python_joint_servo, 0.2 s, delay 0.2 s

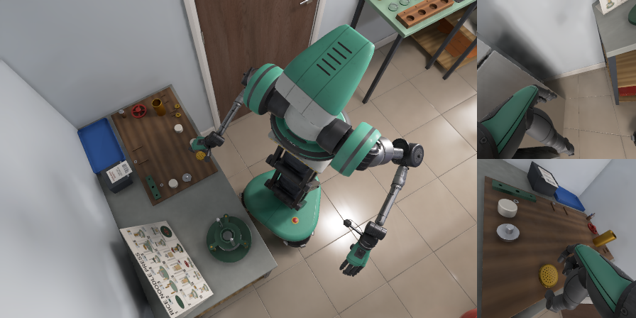R joints -37 30 6 116 -10 -71 83, 257 -425 42, 0 0 -100, 43 -90 0, 41, tips 15 9 117, 15 86 118, 6 43 74, -10 40 66, -22 39 59. L joints -57 25 36 126 44 -46 0, 226 441 120, -1 -1 -100, -98 -18 1, 96, tips 15 12 123, 21 -101 126, 4 -106 126, -13 -107 122, -28 -104 102. Torso joints 440. Base. Camera 599 243 1609, -26 -29 -92, -65 76 -5
right.servo_j([-0.640, 0.530, 0.096, 2.024, -0.167, -1.239, 1.450])
right.gripper.move(0.041)
right.move_thumb(0.015, 0.009, 0.117)
right.move_index(0.015, 0.086, 0.118)
right.move_middle(0.006, 0.043, 0.074)
right.move_ring(-0.010, 0.040, 0.066)
right.move_little(-0.022, 0.039, 0.059)
left.servo_j([-0.987, 0.443, 0.626, 2.202, 0.761, -0.794, 0.004])
left.gripper.move(0.096)
left.move_thumb(0.015, 0.012, 0.123)
left.move_index(0.021, -0.101, 0.126)
left.move_middle(0.004, -0.106, 0.126)
left.move_ring(-0.013, -0.107, 0.122)
left.move_little(-0.028, -0.104, 0.102)
torso.move(0.440)
base.move(0.000, 0.000, 0.000)

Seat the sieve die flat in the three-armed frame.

right.servo_j([-0.644, 0.532, 0.103, 2.037, -0.159, -1.247, 1.445])
right.move_thumb(0.015, 0.009, 0.116)
right.move_little(-0.021, 0.039, 0.059)
left.servo_j([-0.987, 0.443, 0.626, 2.203, 0.760, -0.795, 0.005])
left.move_index(0.021, -0.105, 0.125)
